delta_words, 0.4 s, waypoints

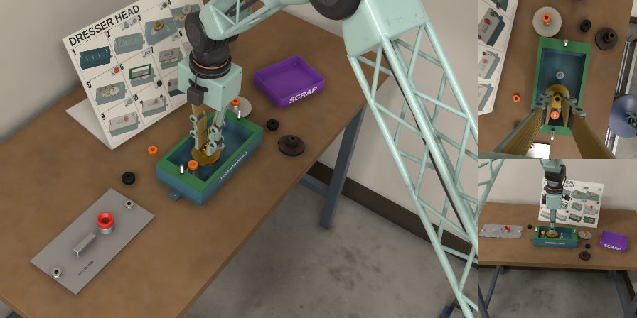R 4 1158 1089, 0 100 0, 82 0 -57, 21. Camera 1249, 5 74 67, 100 -7 0

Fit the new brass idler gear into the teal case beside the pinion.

R down 8 tipaway 0 close 12
